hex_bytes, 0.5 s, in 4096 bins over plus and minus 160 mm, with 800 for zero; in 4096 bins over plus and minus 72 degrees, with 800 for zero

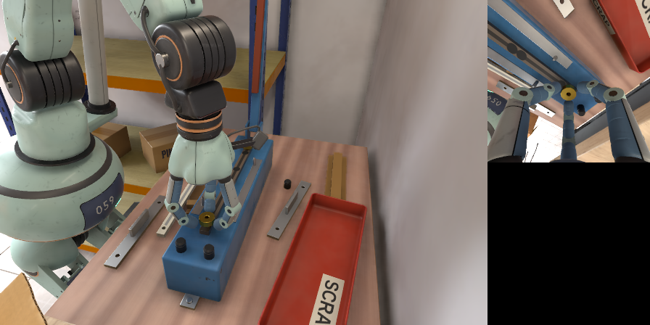R -55 350 389, 0 100 0, -9 1 -100, 30, tips 0 -23 147, 20 12 146, -20 11 147. Base. Camera 453, 0 54 84, 100 -1 0

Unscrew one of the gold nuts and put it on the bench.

80080C7FF7F9806E44CA2800800800800800800800800800800800800
